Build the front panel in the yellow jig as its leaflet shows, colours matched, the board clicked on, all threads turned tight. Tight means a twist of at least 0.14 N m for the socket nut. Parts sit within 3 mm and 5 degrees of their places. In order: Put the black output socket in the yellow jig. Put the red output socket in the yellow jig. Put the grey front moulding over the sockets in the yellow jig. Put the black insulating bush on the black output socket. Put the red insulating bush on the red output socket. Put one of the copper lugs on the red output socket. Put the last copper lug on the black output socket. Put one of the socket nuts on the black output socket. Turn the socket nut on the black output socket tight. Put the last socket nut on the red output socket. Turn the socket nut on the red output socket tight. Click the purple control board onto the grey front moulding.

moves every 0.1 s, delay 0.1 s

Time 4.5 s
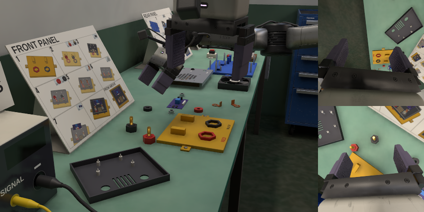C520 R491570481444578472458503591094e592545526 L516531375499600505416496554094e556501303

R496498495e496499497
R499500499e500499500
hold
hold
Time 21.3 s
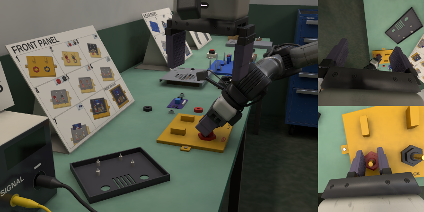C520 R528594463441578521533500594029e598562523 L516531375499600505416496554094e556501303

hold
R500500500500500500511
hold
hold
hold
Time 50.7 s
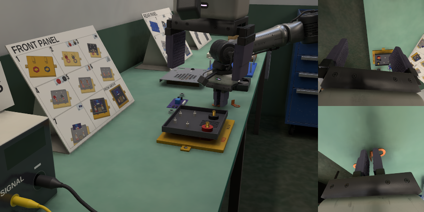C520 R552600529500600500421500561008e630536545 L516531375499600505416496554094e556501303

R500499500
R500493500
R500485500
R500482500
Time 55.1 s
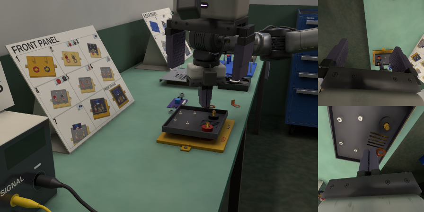C520 R529580471500600499599500511001e591548523 L516531375499600505416496554094e556501303

R495506486500520500500
R495508487500520500500
R496510489500519500500
R497511491500516500500
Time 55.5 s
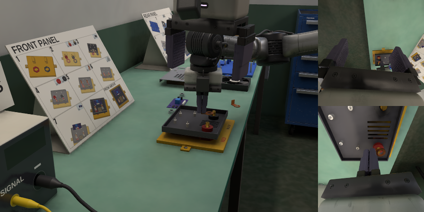C520 R527583465500600500598500482001e587551519 L516531375499600505416496554094e556501303

R498508495500510500500
hold
hold
hold
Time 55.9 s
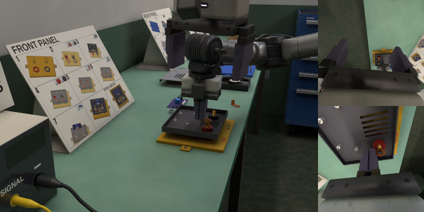C520 R526586463500600500594500467001e586553517 L516531375499600505416496554094e556501303

R500501500
R500503501
R500505501
R500506501
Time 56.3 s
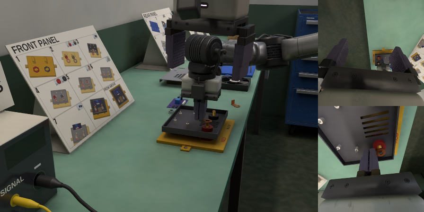C520 R526587463500600500595500467001e586553517 L516531375499600505416496554094e556501303

R500506500
R500506500
R500505500
R500506500
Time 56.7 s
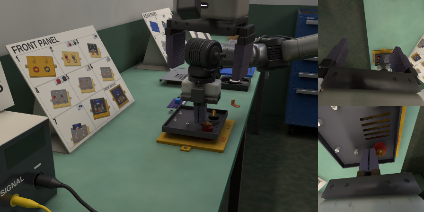C520 R526589463500600500595500467001e586554517 L516531375499600505416496554094e556501303

R500505500
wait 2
R500500500500500500510
R500500500500500500509
hold
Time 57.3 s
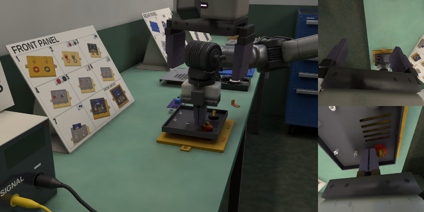C520 R526590463500600500595500467001e587555517 L516531375499600505416496554094e556501303

hold
hold
hold
R500494500501500500500
R500483500501499500500
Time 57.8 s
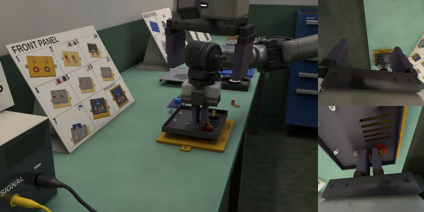C520 R526590463500600500595500467010e587555517 L516531375499600505416496554094e556501303

R505479509504495499521
R513485526507489498500e509482516
R522494540510485497500e520484524
R526499547511484498500e527486527
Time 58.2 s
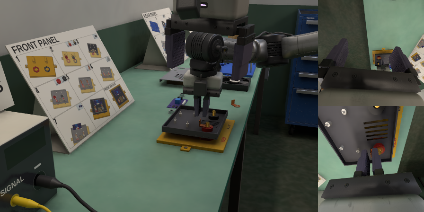C520 R528584467501600505597500475010e587551520 L516531374499600505416496554094e556501303

R528502549512484498500
R527502550512484499500
R526502550512484499500
R526503550512484500500
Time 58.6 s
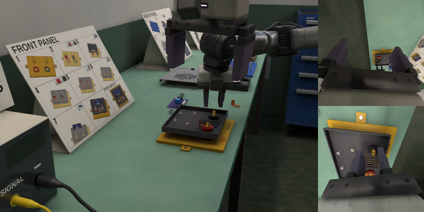C520 R539584487500598521600501497031e600545531 L516531375499600505416496554094e556501303

R527503549511484501500
R527503549511484502500
R526502549511484502500
R525502549511484503500
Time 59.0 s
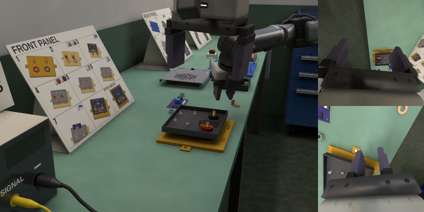C520 R549585508492593536598501520031e618539541 L516531375499600505416496554094e556501302

R524503547511484504500
R523505545511484504500
R519507537510486504500
R513510526507489504500
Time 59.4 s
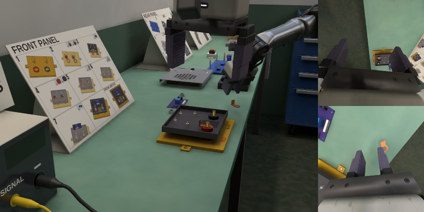C520 R559587527478586547591500542031e638530547 L516531375499600505416496554094e556501302

R506510514504492503500
R502505505
hold
hold
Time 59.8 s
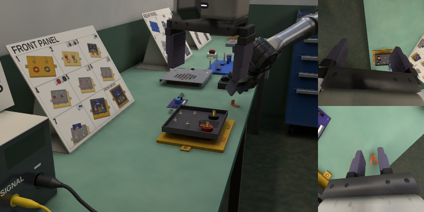C520 R563590535469581549585500553031e646526547 L516531375499600505416496554094e556501302

hold
R498506503501500500494
R495511506
R495515507
R497515505
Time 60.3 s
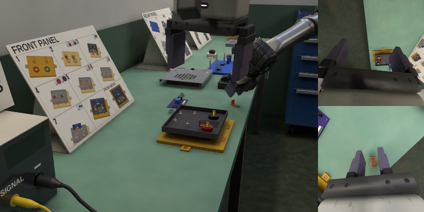C520 R562592536469581550585500553031e645527547 L516531375499600505416496554094e556501303

R499515502
R499512500
R500507500
hold
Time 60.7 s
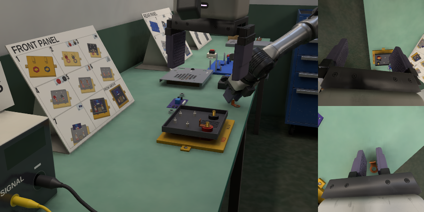C520 R561598537469581550585500553025e643529547 L516531375499600505416496554094e556501303

hold
R500500500500500500483
hold
hold
hold
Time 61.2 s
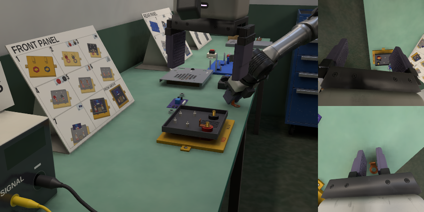C520 R561598537469581550585500553025e643530547 L516531375499600505416496554094e556501303

hold
hold
R500499500
R500492500
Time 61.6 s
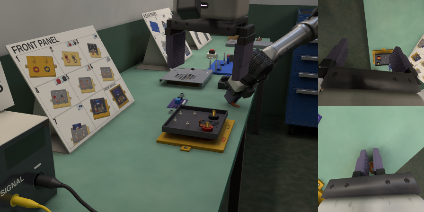C520 R561598537469581550585500553013e643530547 L516531375499600505416496554094e556501303

R500485500
R500482501
R500485500
R500491500
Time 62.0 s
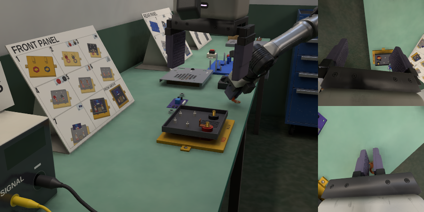C520 R561593537469581550585500553013e645527547 L516531375499600505416496554094e556501303

hold
hold
R500500500
R499498499
R496491494500497500500
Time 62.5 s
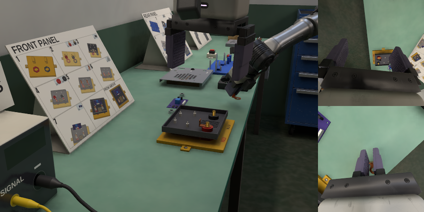C520 R561591537469581550585500553013e645527547 L516531375499600505416496554094e556501303

R492483487500493500500
R485477476500488500500
R478476466500485500500
R472481458500483500500
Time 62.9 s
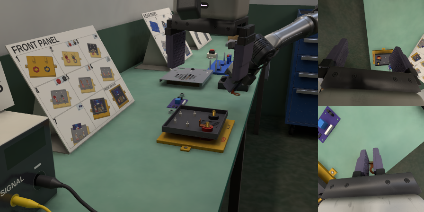C520 R558585532464581547580500560013e644527547 L516531375499600505416496554094e556501303

R470488454500483500500e468513496
R470495452500483500500
R470498452500484500500
R471501453499484500500
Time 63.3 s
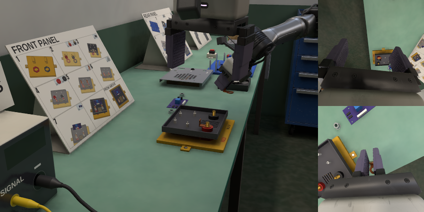C520 R546579514454581538563500577013e632532546 L516531375499600505416496554094e556501303

R472501454499484500500
R474503457500485500500
R476505461500487500500
R482508470500489500500
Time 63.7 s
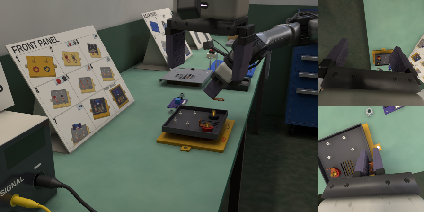C520 R535580495448581526545500589013e617539541 L516531375499600505416496554094e556501303

R488509480500492500500
R495507491500495500500
hold
hold
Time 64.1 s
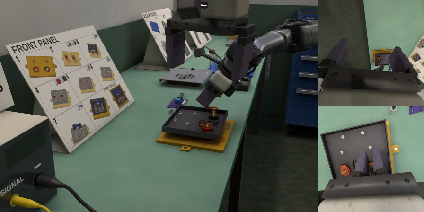C520 R529583485445581520533500594013e610543537 L516531375499600505416496554094e556501303

hold
R500501500
R500503501
R500504501
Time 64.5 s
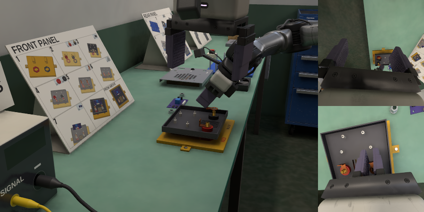C520 R530584486445581519533500594013e610544537 L516531375499600505416496554094e556501303

R500505501
R500506501e500497501
R500506501e499497500
R500505501e501502500
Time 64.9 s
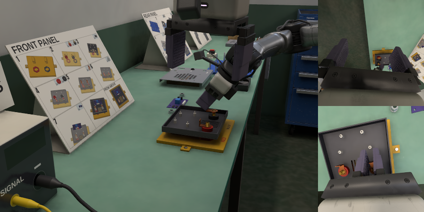C520 R530586486445581519533500594013e610544537 L516531375499600505416496554094e556501303

R500506500e500504499
R500506500
hold
hold
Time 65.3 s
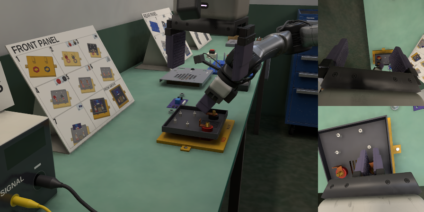C520 R530588486445581520533500594013e610544537 L516531375499600505416496554094e556501303

hold
R500500500500500500510
R500500500500500500509
hold
hold
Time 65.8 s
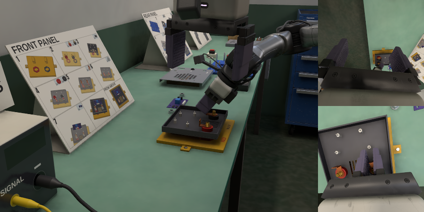C520 R530588486445581520533500594015e610544537 L516531375499600505416496554094e556501303

hold
hold
R500494500
R500484500499501499500
R499477509498502496508
